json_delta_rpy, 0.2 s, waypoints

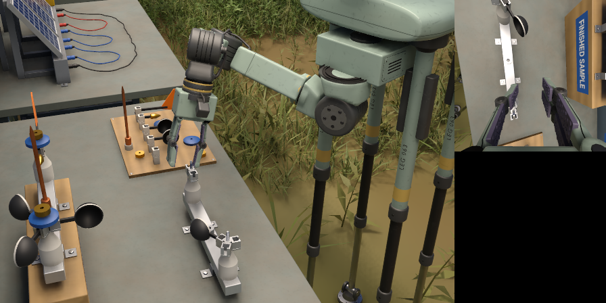R 684 -67 198, 32 6 -94, 85 -46 26, 44. Base. Camera 1331 821 859, -56 -65 -51, -75 66 -1

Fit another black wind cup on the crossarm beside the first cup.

{"arm": {"position": {"x": -27.1, "y": -50.9, "z": -5.2}, "rotation": {"roll": -2.7, "pitch": -4.9, "yaw": -13.1}}, "base": {"forward": -0.1, "left": -0.1, "turn_left": 0.0}}
